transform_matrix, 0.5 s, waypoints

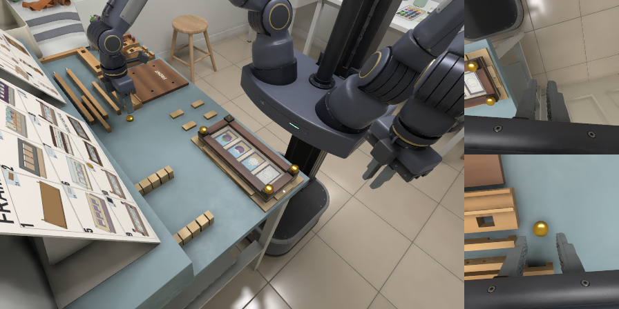R 523 -348 62, 0 0 -100, 1 100 0, 37. L 305 328 215, 1 0 -100, 35 94 0, 13. Base. Camera 742 344 634, -47 -44 -77, -74 67 7
right matrix: -1.000 0.008 -0.001 0.523 0.008 1.000 0.002 -0.348 0.001 0.002 -1.000 0.062; gripper: 0.037
left matrix: -0.938 0.348 0.010 0.305 0.348 0.938 0.000 0.328 -0.009 0.003 -1.000 0.215; gripper: 0.013
base: 0.000 0.000 0.000

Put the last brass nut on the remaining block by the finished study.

right matrix: -1.000 0.007 0.003 0.524 0.007 1.000 -0.001 -0.349 -0.004 -0.001 -1.000 0.016
left matrix: -0.938 0.348 0.010 0.305 0.348 0.938 -0.001 0.328 -0.009 0.003 -1.000 0.215
